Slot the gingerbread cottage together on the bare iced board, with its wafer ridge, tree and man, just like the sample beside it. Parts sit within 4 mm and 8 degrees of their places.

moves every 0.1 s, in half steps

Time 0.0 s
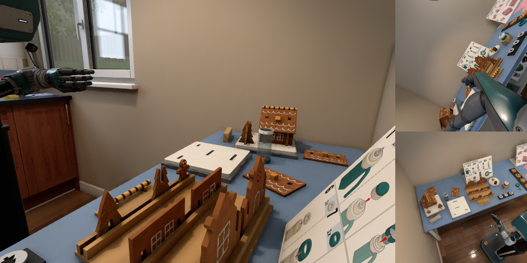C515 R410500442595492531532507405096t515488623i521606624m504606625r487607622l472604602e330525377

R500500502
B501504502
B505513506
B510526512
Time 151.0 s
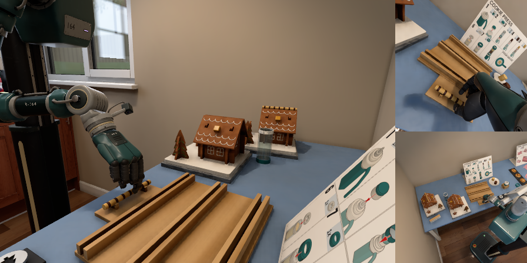C515 R459567371501600500584500446013t515527624i515567625m506544574r490540566l478539560e355520392

R498520501
R499506503500500500500
R499500503
hold
Rt500502500i500498500
Rt500504500i500496500
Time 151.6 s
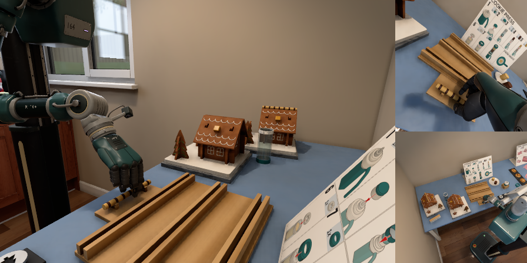C515 R459568371501600501584500446012t515528624i515566625m506544574r490540566l478539560e355520393

Ri500496500
Rt500503500i500496500
Rt500503500i500496500
Ri500496500
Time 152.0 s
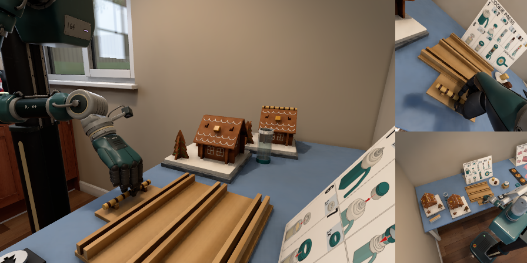C515 R459568371501600501584500446006t515532624i515561625m506544574r490540566l478539560e355520393

Rt500503500i501495500
Rt500503500i501495500
Rt500503500i501495500
Rt500499500i500498499
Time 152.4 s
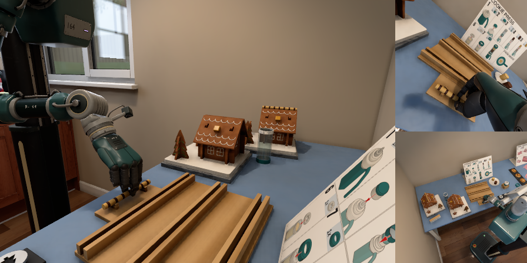C515 R459568371501600501584500446002t515534624i516558626m506544574r490540566l478539560e355520393

R499496503t500501500i500497499m500500498r500500498l500500499
R499480503t500502499m500500497r500500497l500500498
R502460506500496500500i500497499
R517444520500486500500t500502499i500497499m500500498l501501498
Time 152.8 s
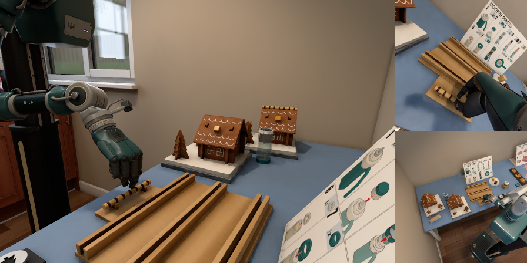C515 R459562372501600501586500449000t515535624i516555625m506544572r490540564l478539558e355520392

R533438538500474500500t500501500r500501499
R551438553500464500500t500499501i500501501m500500503r500500502l500500502
R538460540501472502500t500502501i500498501r500500503
R514486518t500503501l500499502
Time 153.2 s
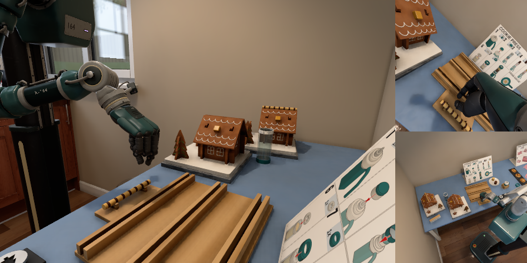C515 R468552380500600500594500467000t515536624i516554626m506544574r490540566l478539559e363521385

R499498504t500505500i501496500
Rt500505500
Rt500504500i500498500
Rt500503499i500496499m500500499r500500499l500500499
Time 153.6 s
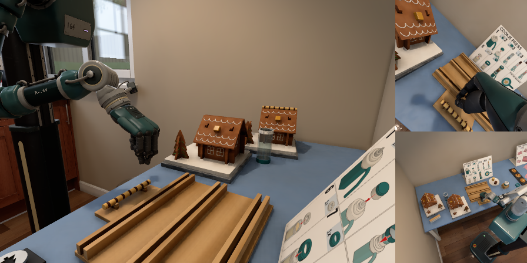C515 R467552380500600501594500467000t515540625i517552626m506544574r490540566l479539559e363521384

R483508487500510500500t500500499i500498499
R461520464500524500500t500494499i499506500l501500500
R455532460497528499500t500489500i498516501m500500501r500500501l500500501
R467542469497528499500t500489500i499515500m500500501r500500501
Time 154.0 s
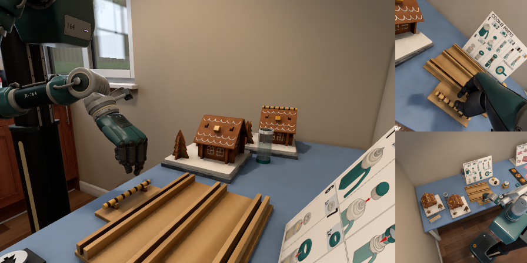C515 R460557373500600500588500452005t515533624i515561626m506544574r490540566l479539559e357520388

R481536481498520501500
R491518492t500496500i500503499
R497506499500502500500
hold
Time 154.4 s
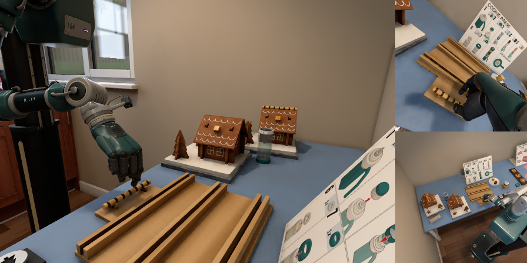C515 R459561371500600501584500446013t515527624i515566625m506544575r490540566l478539560e355520392

hold
hold
R499514504
R499530503
R499536503
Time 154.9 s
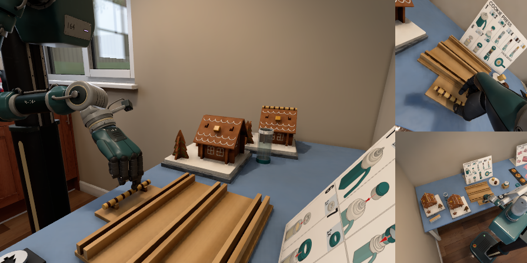C515 R459565371500600500584500446013t515527624i515566625m506544575r490540566l478539560e355520392

R501530502
R499518503
R500506500497500499500
R498500501
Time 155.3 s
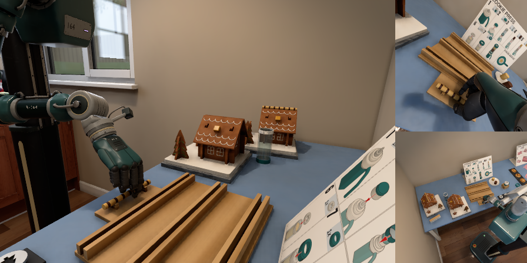C515 R459569371500600500584500446013t515527624i515566625m506544575r490540566l478539560e355520393

hold
Rt500503500i500498500
Rt500505500i500496500
Rt500505500
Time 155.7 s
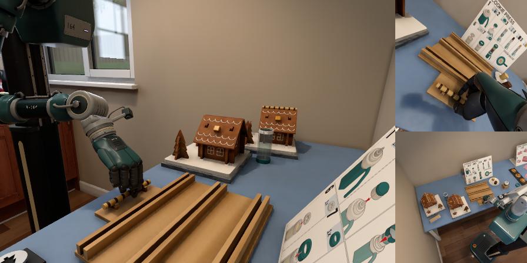C515 R459569371500600500584499446010t515529624i516565625m506544575r490540566l478539560e355520393

Rt500505500i500496500
Rt500504500i500496500
Rt500504500i500496500
Rt500504500i501496500
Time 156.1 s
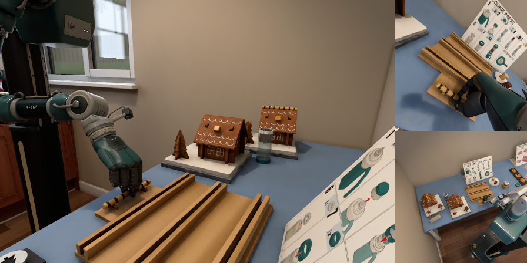C515 R459569371500600500584500446003t515534624i516560625m506544575r490540566l478539560e355520393

Rt500501500i500499500
Rt500502499i500497499m500500498r500500499l501500499
Rm500500497r500500498l501500498
Rt500504499i501496499r500500497
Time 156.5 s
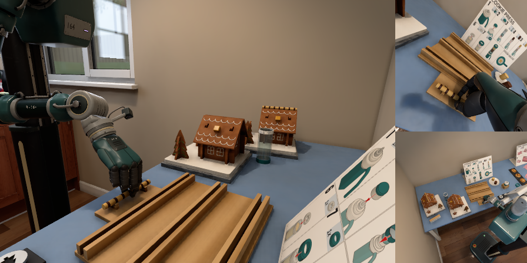C515 R459569371500600500584500446002t515534624i516559625m506544573r490540565l479539559e355520393

Rm500500498l500501498
Rm500500498r500501498
R502498506
R516484518500492500500
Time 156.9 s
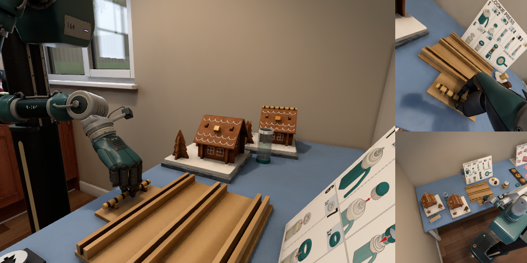C515 R459569371500600500584500446002t515535625i516559626m506544571r490541563l479540557e355520394

R533468536500480500500
R554452556500466500500
R568440573500454500500
R574434579500446500500
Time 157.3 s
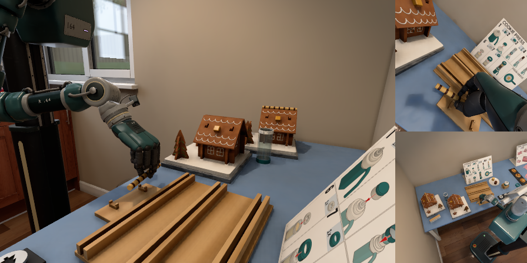C515 R470559382501600499595499467002t515535625i516559626m507544570r490541563l479540557e364522387

R577434582501440502500
R577434582503436501500
R577436580502434499500
R575438581502434499500
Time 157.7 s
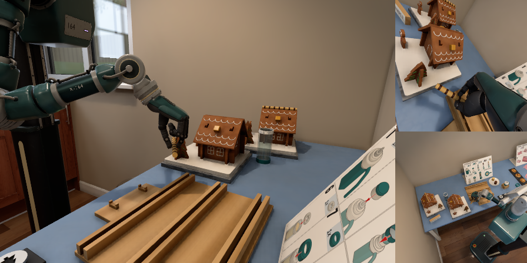C515 R486545399500600500599500513002t515535625i516559626m507544570r490541563l479540557e385520377

R577438582503436501500
R578438584503436501500
R580438585502436499500
R580440585504438499500
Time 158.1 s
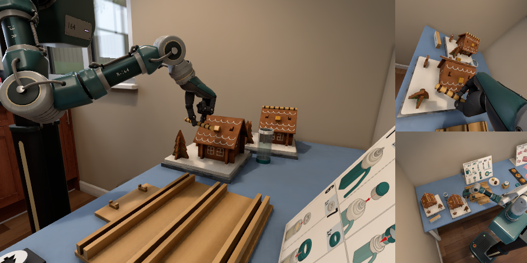C515 R504532417500600500581500558002t515535625i516559626m507544570r490541563l479540557e413513375

R582444585504442501500
R577454582503450501500
R568468575502460499500e596438536
R543494549501474497500t502504499e559456521
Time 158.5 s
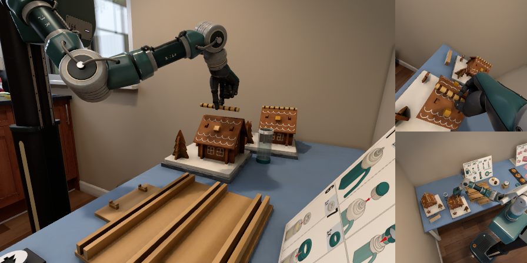C515 R520523434499600501554500584002t515535625i516559626m507544570r490541563l479540557e438501383

R520516523501486497500
R505528509
R499526504
R499518503500500500500
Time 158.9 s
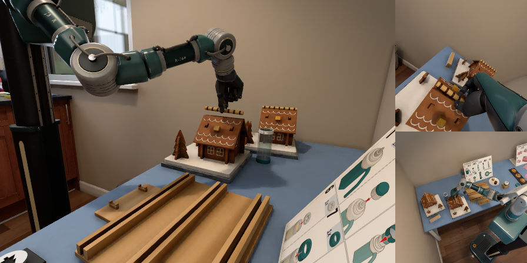C515 R523527437500600501548499587002t516535625i516559626m507544570r490541563l479540557e440499385

hold
hold
hold
hold
R497500505499498498500
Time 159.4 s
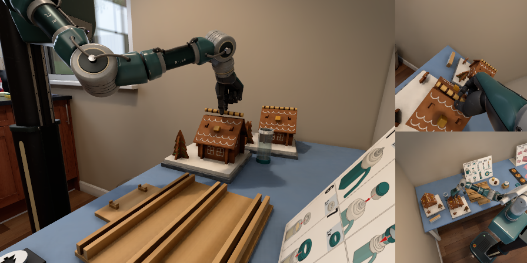C515 R523528437500600501548499588002t516535625i516559626m507544570r490541563l479540557e440499385

R498500507499494496500
R498500507499494496500
R499500504499496496500t499504499
R499504503
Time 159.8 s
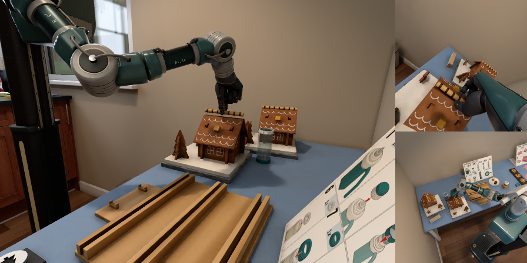C515 R524528438502600501545499589002t516535625i516559626m507544570r490541563l479540557e440500385

R498508501
R498510501
R499508503
R497506503
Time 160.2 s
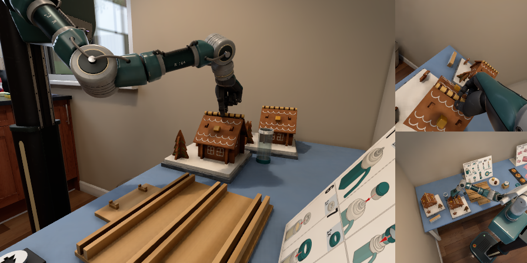C515 R524531438502600500545499589002t515535625i516559626m507544570r490541563l479540557e440500386

R497504503
hold
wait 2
Rt501502500i500498500
Rt499500500i500499500
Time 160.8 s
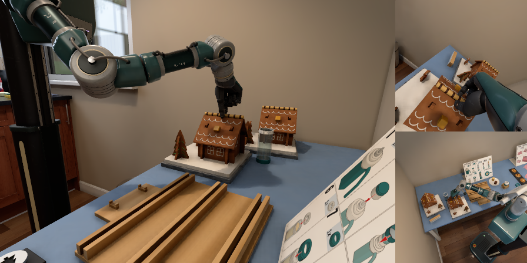C515 R524531438502600500545499589002t516535625i516560626m507544570r490541563l479540557e439500386

Rt500499500i500501500
Rt500498500i500502500
Rt500498500i500503500
Rt500497500i500503500
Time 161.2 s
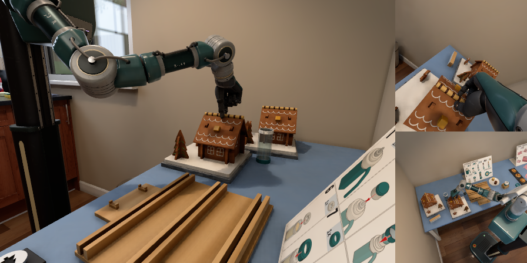C515 R524531438502600500545499589005t515533625i516561626m507544570r490541563l479540557e439500386

Rt500495500i499504500m500500502r500500501l500500501
Rr500500502
Rm500500502l500500502
Rm500500502r500500502
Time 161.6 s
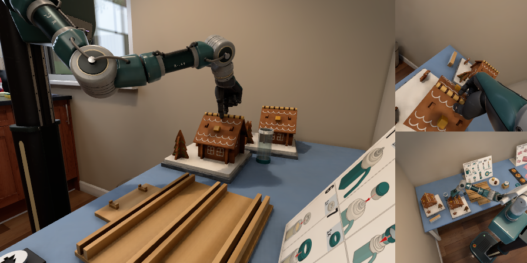C515 R524531438502600500545499589012t515528625i515565626m507544573r490541565l478540559e439500386

hold
Rr500499501l500499501
hold
Rm500500501
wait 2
R499480503
R497460503
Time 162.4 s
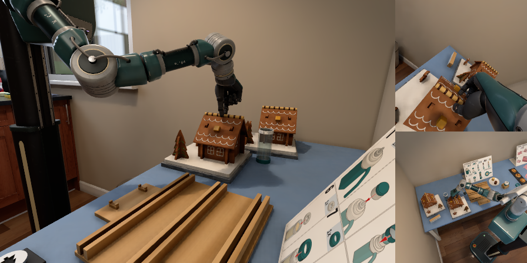C515 R524528438503600500545498589012t515528625i515565626m507544574r490540566l478539560e440500386

R496444501e518474477
R489436499e517468469
R467426494
R441420494
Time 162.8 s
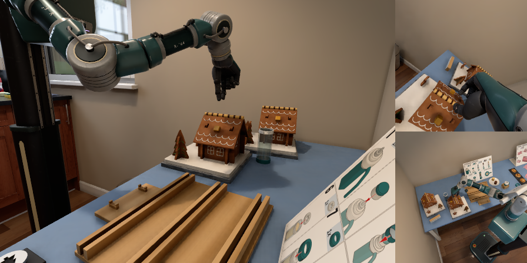C515 R519514437503600500545498589012t515528625i515565626m507544574r490540566l478539560e441495380

R427424490
R425436491
R441452492
R461468496
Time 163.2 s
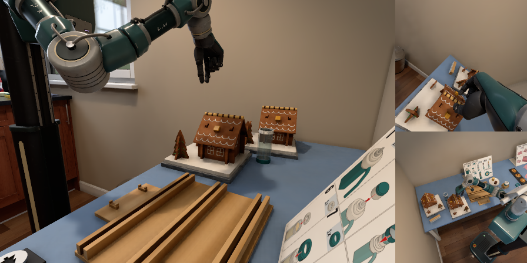C515 R505501434503600500545498589012t515528625i515565626m507544574r490540566l478539560e437496373

R481482500
hold
hold
hold
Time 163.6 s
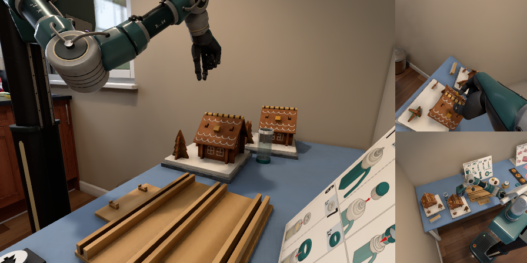C515 R504500434503600500545499589012t515528625i515565626m507544574r490540566l478539560e437495372

R497498503
hold
hold
hold
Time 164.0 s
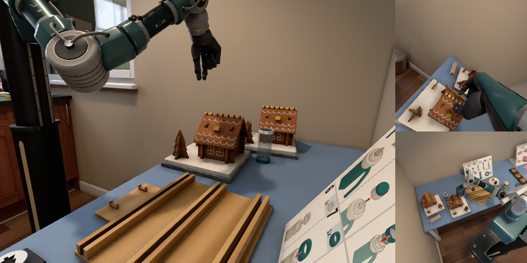C515 R504500434502600500545499589012t515528625i515565626m507544574r490540566l478539560e437495372

hold
hold
hold
hold
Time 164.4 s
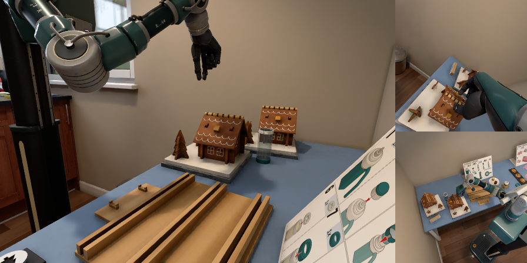C515 R504500434502600500545499589012t515528625i515565626m507544574r490540566l478539560e437495372

done
